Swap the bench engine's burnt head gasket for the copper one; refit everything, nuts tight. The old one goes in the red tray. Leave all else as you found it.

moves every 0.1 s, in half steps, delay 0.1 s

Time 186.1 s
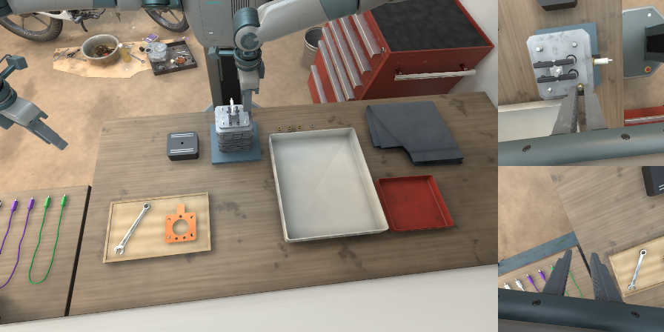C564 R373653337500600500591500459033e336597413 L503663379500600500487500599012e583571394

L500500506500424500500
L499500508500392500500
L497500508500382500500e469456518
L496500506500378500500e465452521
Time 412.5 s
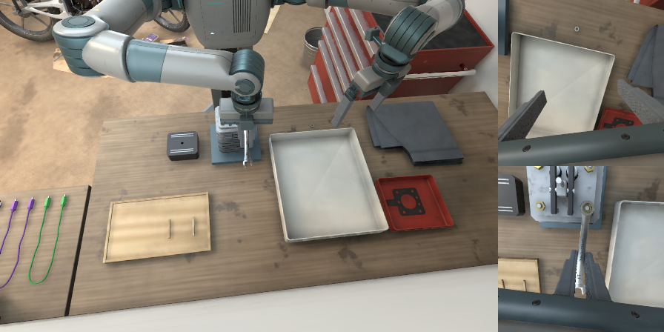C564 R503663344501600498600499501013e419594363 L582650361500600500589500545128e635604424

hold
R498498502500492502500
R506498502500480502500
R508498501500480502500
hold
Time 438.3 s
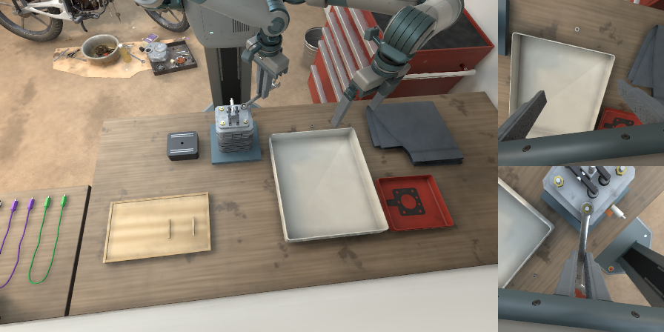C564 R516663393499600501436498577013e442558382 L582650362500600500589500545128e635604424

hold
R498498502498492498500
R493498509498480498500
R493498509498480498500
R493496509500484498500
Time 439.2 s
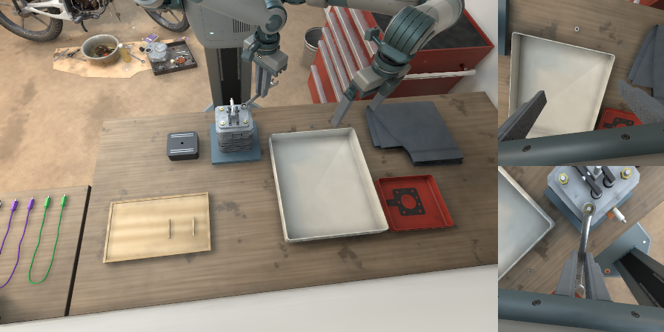C564 R516663394500600500429500570013e441558382 L582650361500600500589500545128e635604424

R500492500500504500500
R498492502500500500500
R496486504
R496480502500498500500
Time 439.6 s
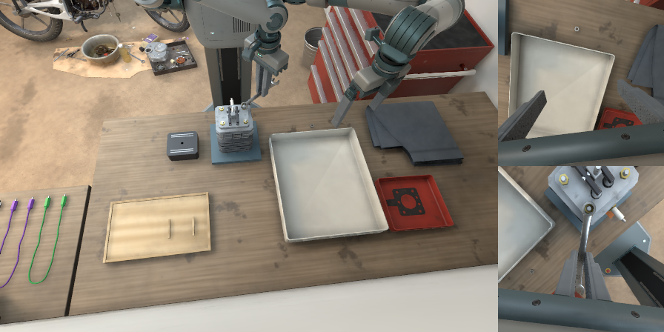C564 R516662394500600500430500571013e440557382 L582650361500600500589500545128e635604424

R496474502
R494466500500496500500
R480448496500482500500
R459430487500462500500 L494498502
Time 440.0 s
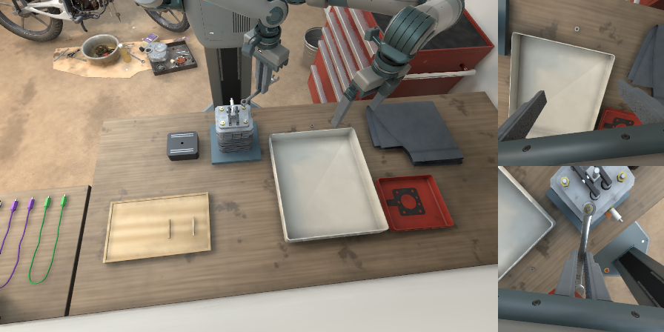C564 R516659394500600500429500570013e439556383 L582650361500600500589500545128e635604424

R422432472500432500500 L476498502
R385448459500408500500 L448496504498504500500
R355470445500392500500 L406496503498506498500
R339486438500386500500 L370494504500508498500e447482432
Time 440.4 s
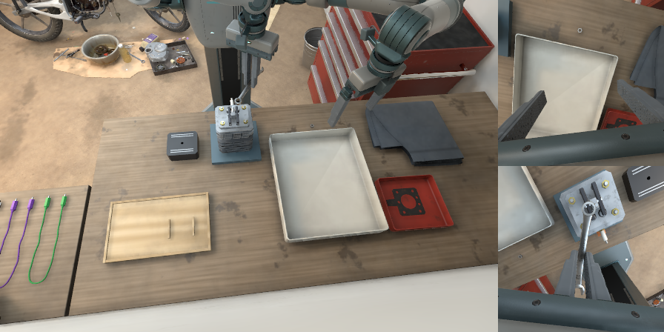C564 R503648389500600500408500538013e425557381 L578650362500600500590500544128e634604423

R333494436500384500500 L344494506500510500500e427476415
R333498438500382502500 L332494507500510500500e415470410
R335500440498384502500 L330496509500512502500
R339504442498384502500 L332496509500512502500
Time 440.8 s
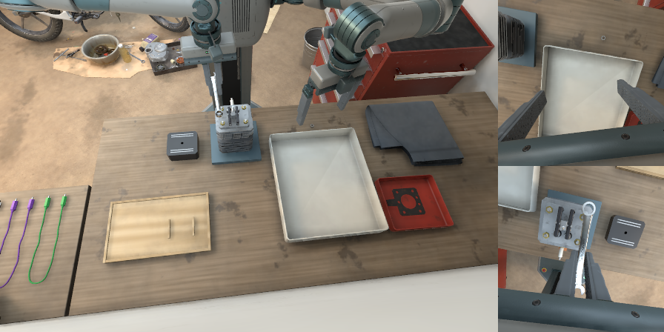C564 R477647378501600500403501474013e395570378 L554649362501600500592500540128e624600411

R341506440498388502500 L336496508500512502500
R343508442500390502500 L338496508500510500500
R347508443500392502500 L342496506500510500500e380478425
R351506443500394502500 L346496508500510502500
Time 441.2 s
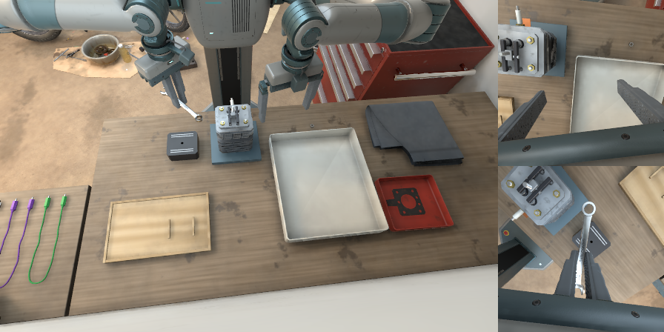C564 R455648369501600500431501427013e370584383 L531649363500600500594500534128e607597396

R355506445498396502500 L350496507500510502500
R355506445498396502500 L350496507500510502500
R358506447498396502500e424550560 L352498507500510502500
R360506446500398502500 L354498507498510502500
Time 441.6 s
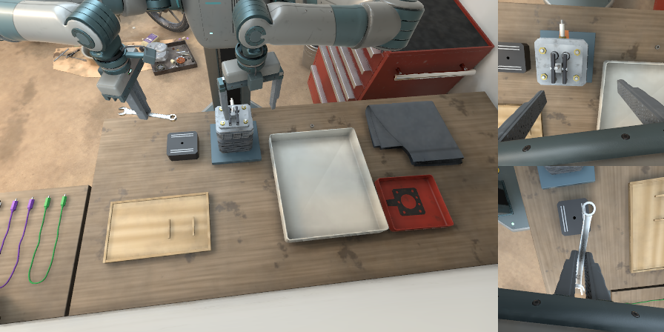C564 R427649359501600500490500400013e353596392 L502648363500600500596499529128e586593386

R362506446500400502500 L356500507498510502500
R364506448500400502500 L360504507498510500500e368492474
R364506446498400500500 L362514506500508500500
R364506446498400500500 L370530506500508500500
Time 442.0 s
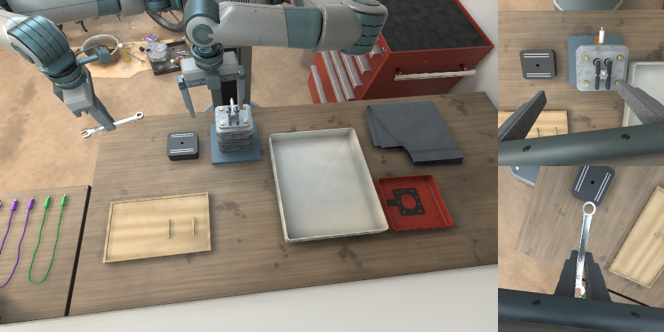C564 R405651350501600501545500411013e343604402 L479649364501600500597499523128e564592379

R364506446498400502500 L382556507498510502500
R370504448498404502500e480518526 L396582506498510502500
R388502454498416502500e487510517 L412610505498510502500
R413502466498434502500e493504511 L426632504500510502500
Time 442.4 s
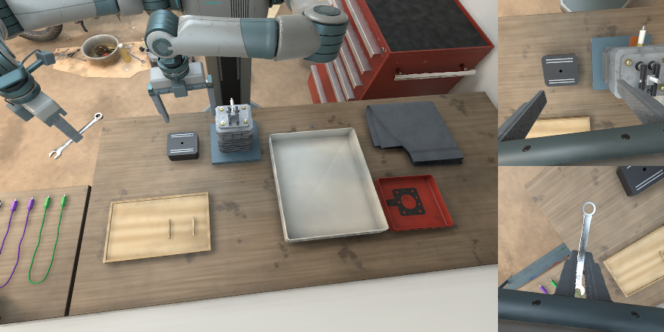C564 R382652341501600501585499447013e337608408 L459658364501600500598499518128e545595377

R446500480498458502500 L438648505500512502500
L446648504498512502500
L458624505
R502496500 L468592504498506502500
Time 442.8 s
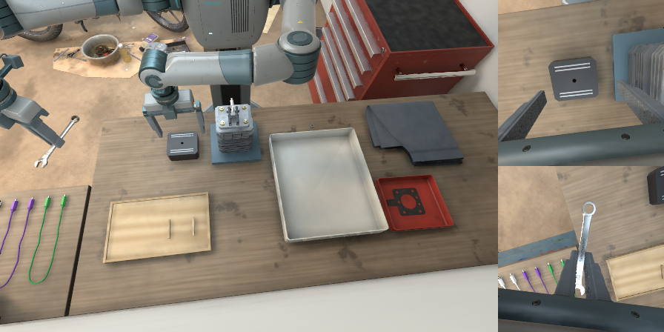C564 R373653337500600500595500468013e336609410 L450679364501600501599499513128e534609375

L482552503
L492524503
hold
hold
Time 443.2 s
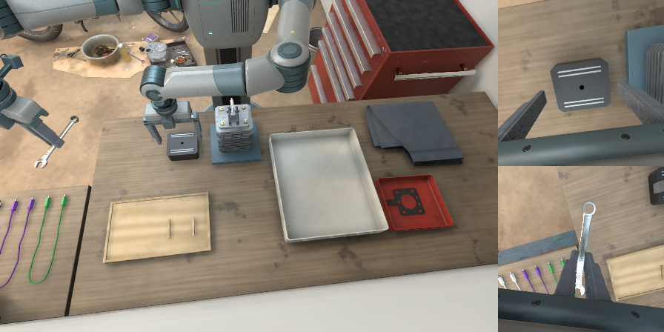C564 R373653337500600500595500469013e336609410 L445691365500600500599500510128e530616374

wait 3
R504496502 L504498502
R506496504 L506498502
hold
hold
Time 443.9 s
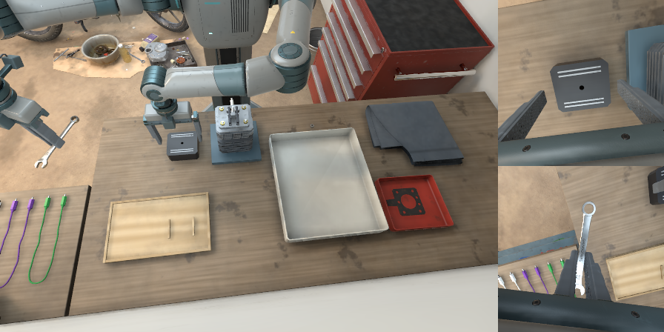C564 R373653337500600500595500469013e336609410 L446691365500600500599500510128e530617374

hold
R502496502
hold
L502500504
L502510504
L502524502
L502544502
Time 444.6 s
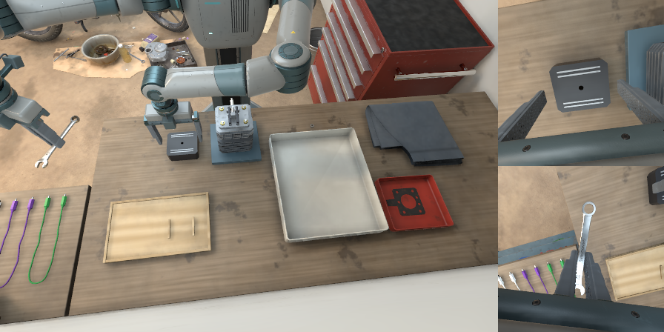C564 R374653337500600500595500469013e336609410 L446692365500600500599500510128e531617374

L502556502
L502550502
L500536502
hold
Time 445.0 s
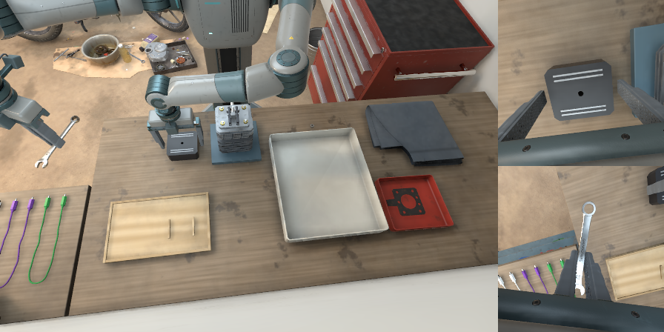C564 R374653337500600500595500469013e336609410 L446700365500600500599500510128e530622374

hold
hold
L502500504
hold
hold
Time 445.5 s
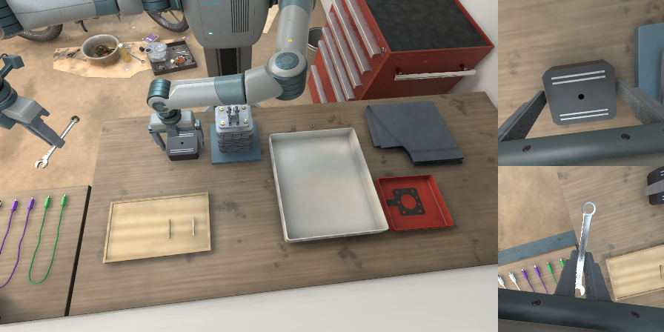C564 R374653337500600500595500469013e336609410 L446702365500600500599500510128e530623374

L502498502500500500464
hold
hold
hold
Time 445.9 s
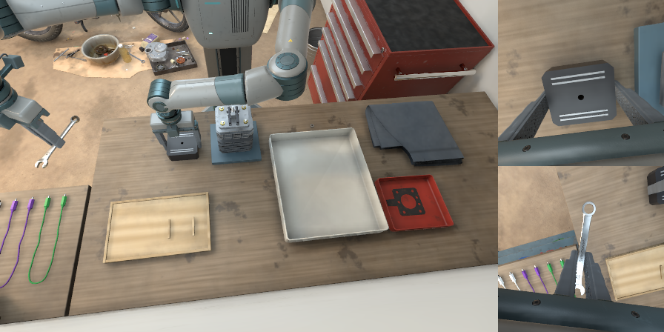C564 R374653337500600500595500469013e336609410 L446702365500600500599500510107e530623374

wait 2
L502484502
L504466502
L512428503
L521392506
L533358508
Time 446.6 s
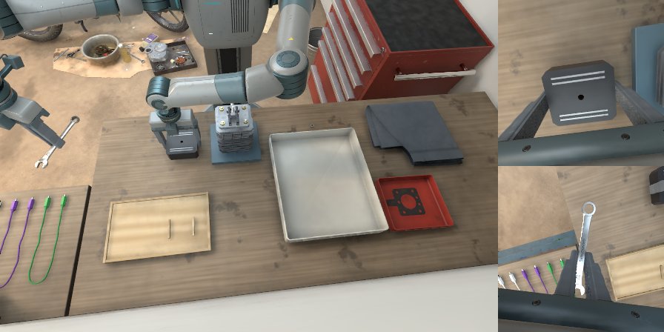C564 R373653337500600500595500469013e336609410 L446698365500600500599500510107e531621374

L541340509
L547330508
L553330510
L567338513e558402518
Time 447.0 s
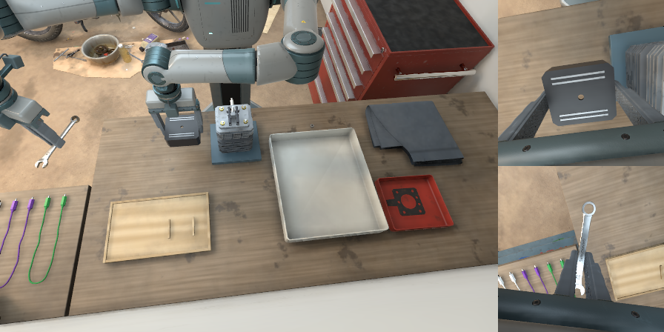C564 R374653337500600500595500469013e336609410 L451678365500600500599500510107e537607375

L587352515
L614380517
L634412520
L650450523
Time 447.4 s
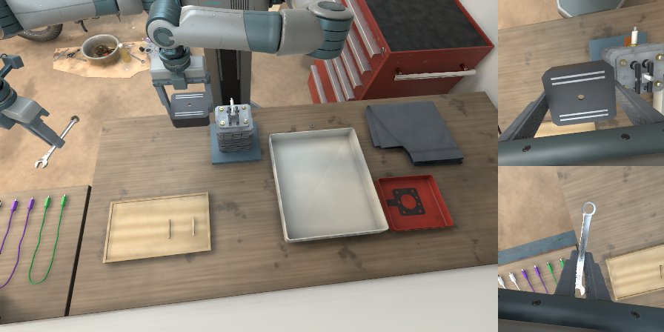C564 R373653337500600500595500469013e336609410 L464651367500600500600501510107e549592378

L650480523
L624502519
L587512515502498498500
L547512510
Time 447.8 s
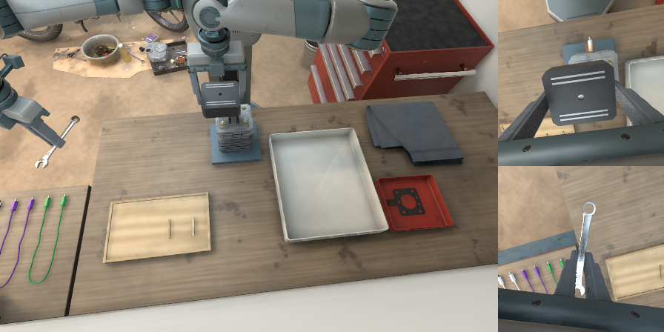C564 R374652337500600500595500469013e336609410 L487645370499600499599501510107e571590381

L521506506
hold
hold
hold
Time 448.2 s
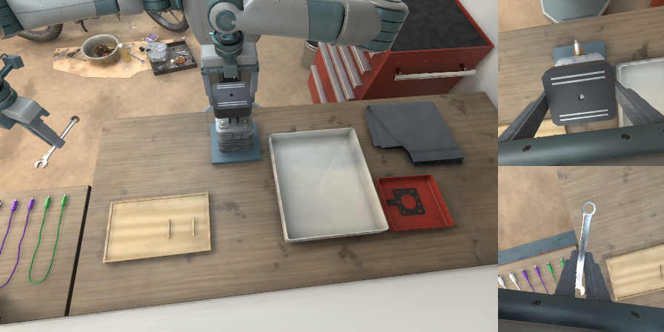C564 R373653337500600500595500469013e336609410 L492647371500600500599500511107e576592382

hold
hold
L502504502
L502512502498500500500
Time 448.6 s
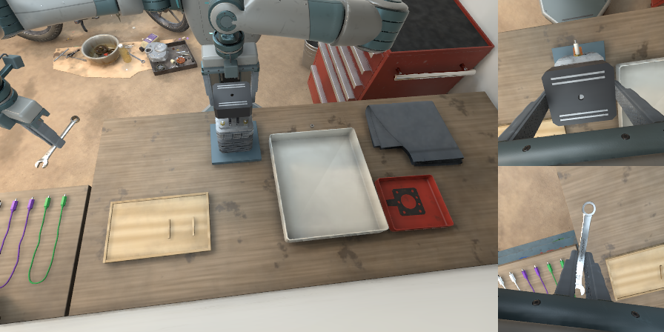C564 R374653337500600500595500469013e336609410 L493647371500600500599500511107e576592382

L502530502498500502500
L502544502e508524495
L502550504
L502548504
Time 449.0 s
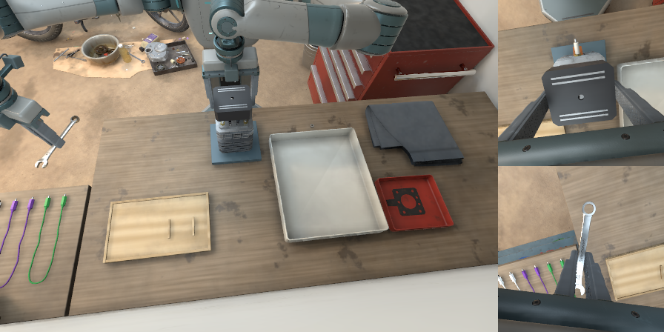C564 R373653337500600500595500469013e336609410 L493651371500600500599500511107e577594382

L502538504
L502526502
L502514502
L502508504
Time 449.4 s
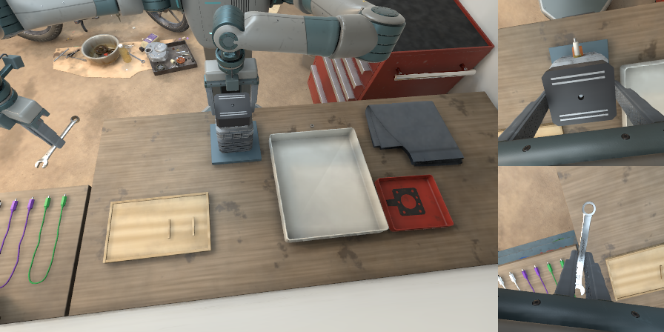C564 R374653337500600500595500469013e336609410 L493658371499600500599501511107e577598381

hold
hold
hold
hold
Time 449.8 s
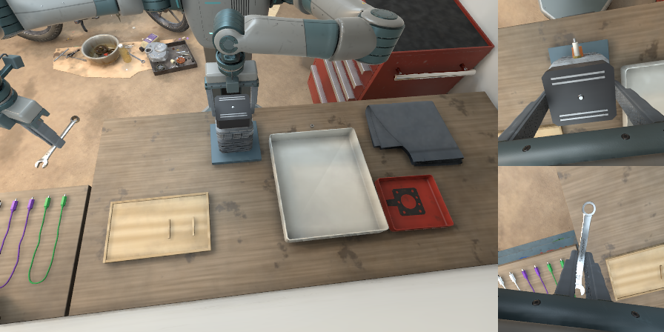C564 R374653337500600500595500469013e336609410 L493660371499600500599501511107e578599381

L502500502
L502502502
L502508502
L502512502
L502512504
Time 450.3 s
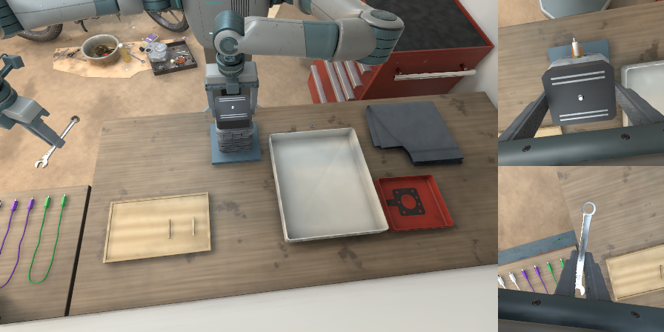C564 R374653337500600500595500469013e336609410 L493660371499600500599501511107e578599381

L502508504
hold
L500500502
hold
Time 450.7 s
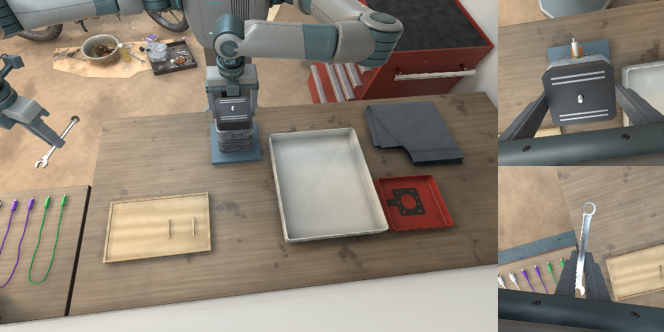C564 R374653337500600500595500469013e336609410 L493662371499600500599501511107e578601380

hold
L500500502498500500520
hold
L502500504
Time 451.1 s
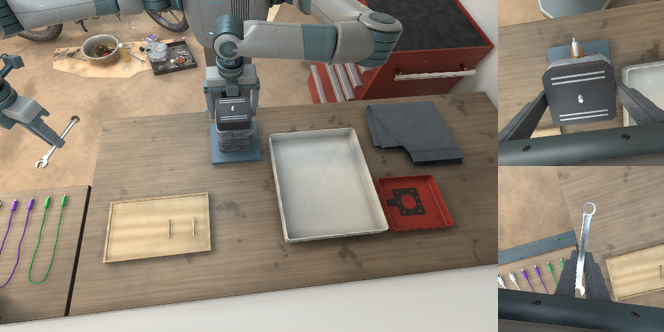C564 R374653337500600500595500469013e336609410 L493662371500600500599500511127e577601380

hold
L502490504
L502478502
L506454504500498500500
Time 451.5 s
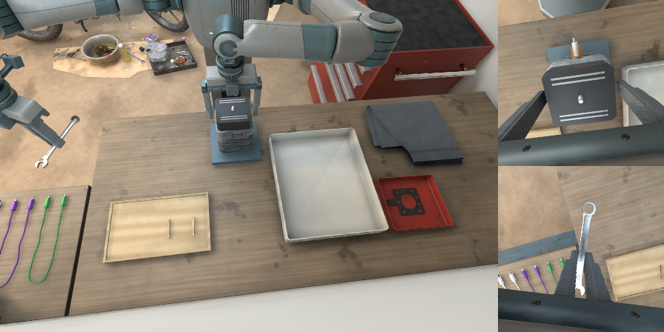C564 R374653337500600500595500469013e336609410 L493662371500600499599500511127e577601380

L517430507500496500500
L545422515500490500500
L582434526500480500500
L621462535500470500460e610480554
